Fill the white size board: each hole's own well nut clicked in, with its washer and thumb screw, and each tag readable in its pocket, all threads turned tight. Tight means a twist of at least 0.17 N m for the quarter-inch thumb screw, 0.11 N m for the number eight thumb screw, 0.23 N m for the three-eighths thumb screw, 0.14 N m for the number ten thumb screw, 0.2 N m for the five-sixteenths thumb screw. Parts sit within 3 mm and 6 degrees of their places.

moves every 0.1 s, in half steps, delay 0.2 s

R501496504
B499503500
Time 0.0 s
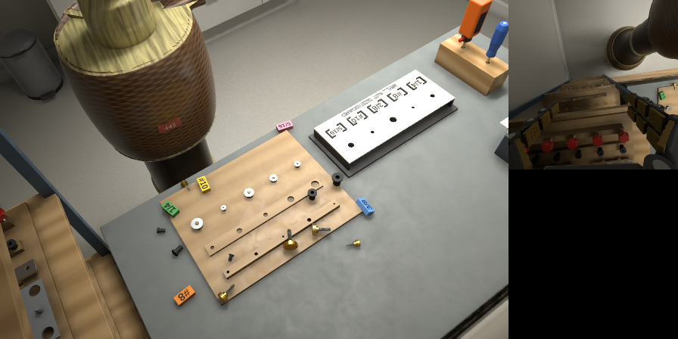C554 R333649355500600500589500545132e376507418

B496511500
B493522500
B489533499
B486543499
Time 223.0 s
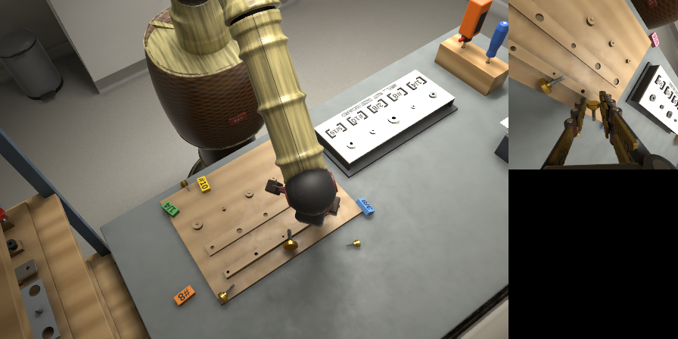C554 R514701363512591540534458584027e475575415

R522484547536550500500
R520486547539548501500
R522484547541546503500
R522484547541546503500
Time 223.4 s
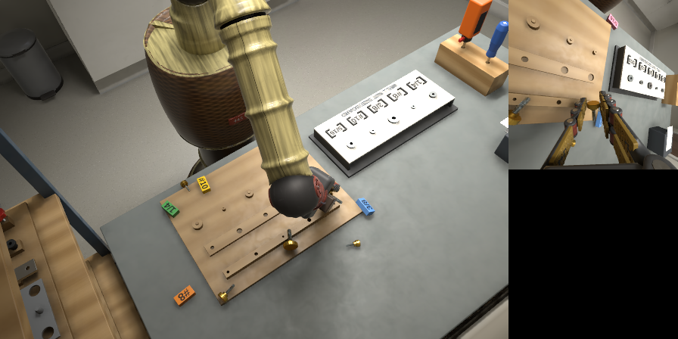C554 R519699372528581551560443556027e472575414

R522484547543544505500
R520484547546540506500
R520484547548538508500
R522484547548536508500
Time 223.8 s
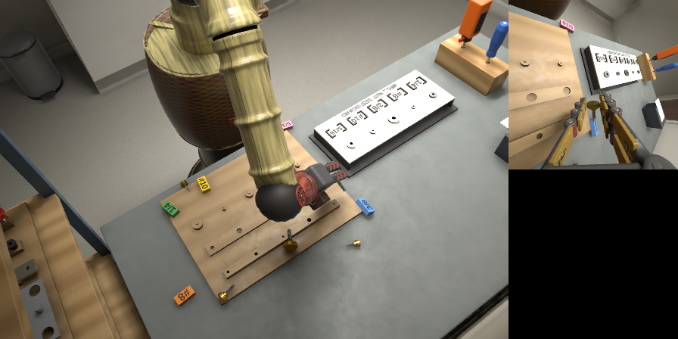C554 R523696382544566561574435517027e470577412

R522484547548534508500
R522484547550532510500
R520484545552528509500
R520484545554526509500
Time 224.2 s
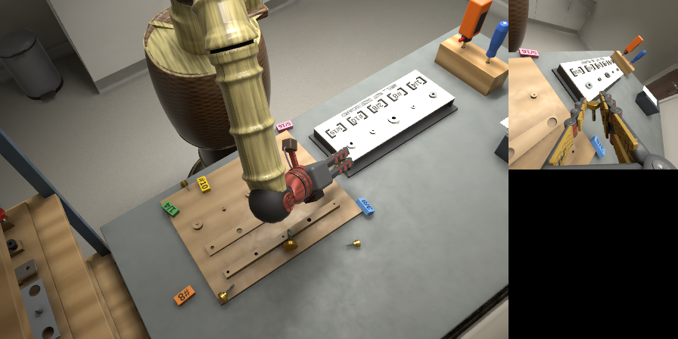C554 R528694391556548567578441477027e469580410

R520484545555524511500
R520484545557520511500
R520486543552516509500
R517492540548514508500
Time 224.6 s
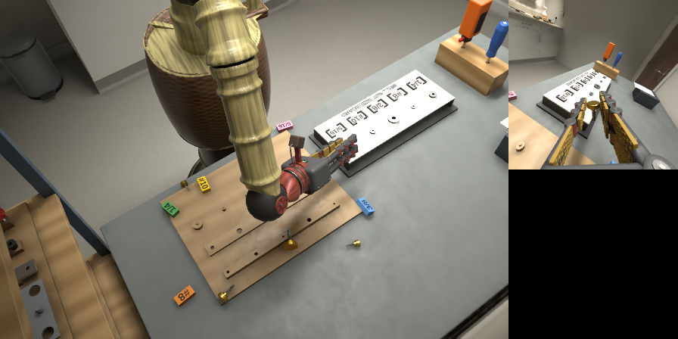C554 R532691400566528569574463444027e470584408

R514498532542512507500
R511504527533508504500
R507508517523506502500
R504508511514504502500
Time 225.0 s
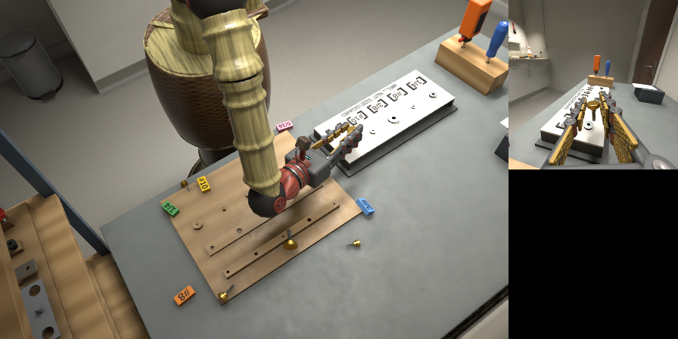C554 R536690408572509569569490429027e472590406

R499510506
R499508504
hold
hold
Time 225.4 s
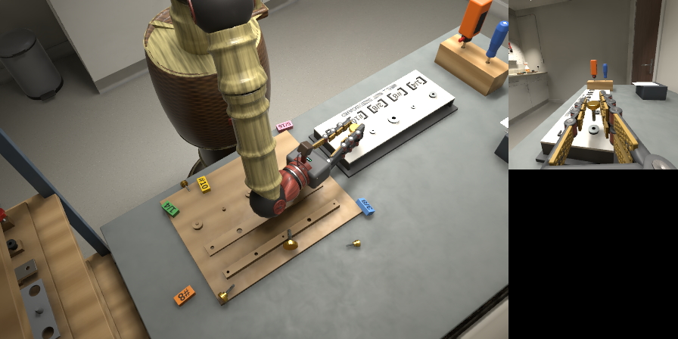C554 R537692410574502567567500426027e473595405

hold
hold
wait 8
R498504502
R496510503500500502500
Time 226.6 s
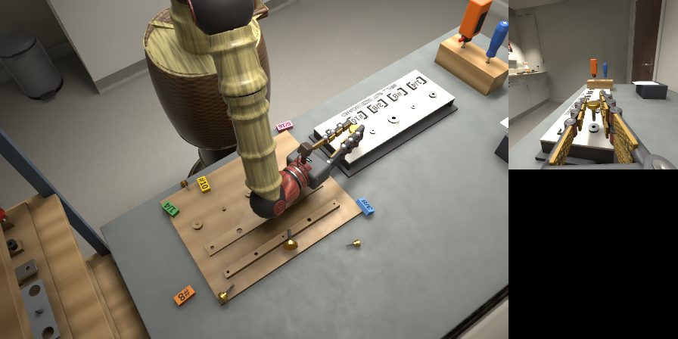C554 R537693410574502567567499426027e473595404

R496514503
R496514503
R496510503
R498506502
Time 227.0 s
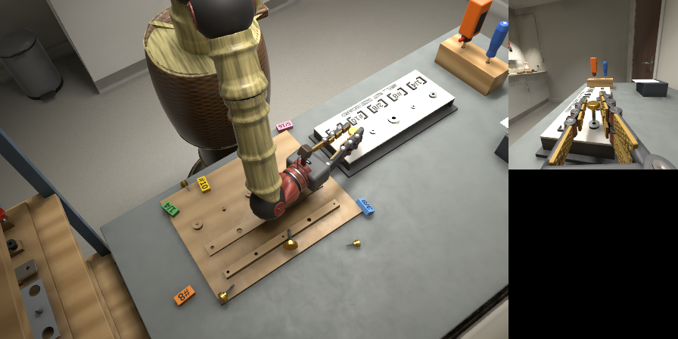C554 R537695410574503567567500426027e473596404

R498506500
R498510502
R498514502
R498516502
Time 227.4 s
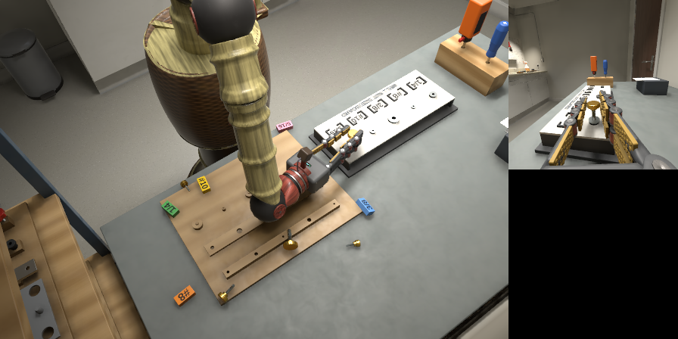C554 R537698410574503567567500426027e473599403

R498514500
R498510502
R498504502
hold
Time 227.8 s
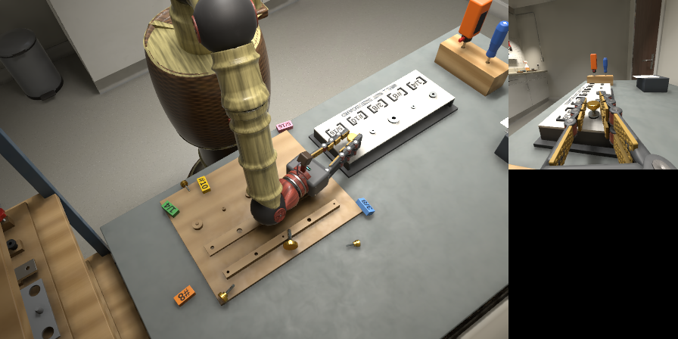C554 R537701410574503567567500426027e473602402

hold
hold
hold
R498496502500500500510
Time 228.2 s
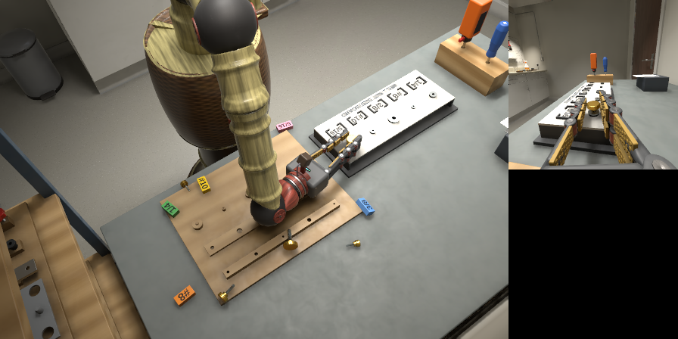C554 R537702410574503567567500426027e473603402

R498496502500500500508
hold
hold
hold
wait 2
